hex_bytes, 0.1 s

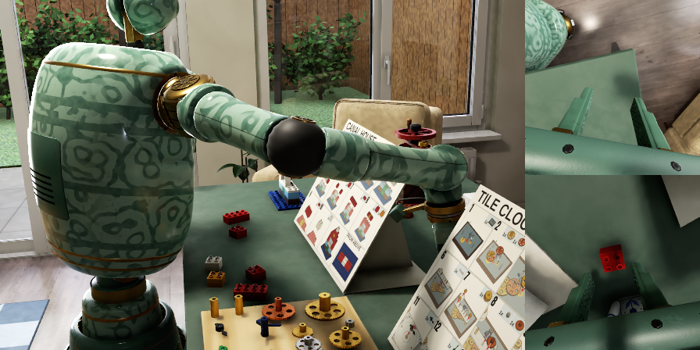R 327 500 1009, 14 99 -3, 18 1 98, 48. L -243 429 1802, -1 100 0, 30 0 95, 48. Base. Camera 560, -1 27 96, 100 4 0

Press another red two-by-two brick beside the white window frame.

81080584C80380180E8F48008008008008008008F5800800800
